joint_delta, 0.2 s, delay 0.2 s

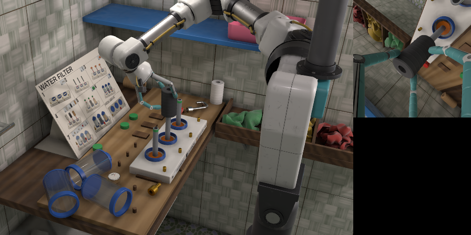R joints 105 45 -123 108 94 -110 62, 456 -403 1018, -37 -59 -72, 93 -16 -34, 64, tips 0 -34 201, 39 22 199, -30 21 201. Torso joints 429. Base. Camera -25 849 1702, 29 -82 -50, -93 -36 5

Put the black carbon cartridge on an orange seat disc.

R432482483470453555512486t500505499i500500500m506493499
